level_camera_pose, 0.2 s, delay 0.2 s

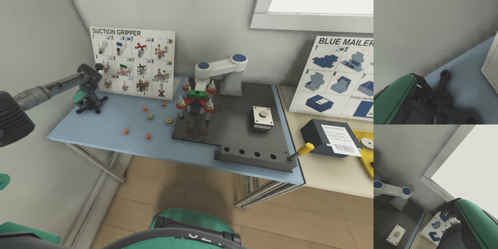R 289 -17 289, 1 100 0, 19 0 98, 96, tips 15 -12 123, 21 106 124, 4 106 125, -13 107 122, -28 104 102. L -494 498 505, -1 100 0, 100 1 -3, 18, tips 17 -24 106, 17 -70 107, 6 -44 74, -10 -40 66, -21 -39 60. Base. Head 11 45. Camera 481, -2 80 60, 100 3 0
R572496322501600500519500598096t500500500i500500500m500500500r500500500l500500500 L377624376499600500600501497018t500500500i500500500m500500500r500500500l500500500 B500500500 E500500

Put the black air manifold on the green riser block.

L377625376500600500600500497012t500497500i500506501m500500501r500500501
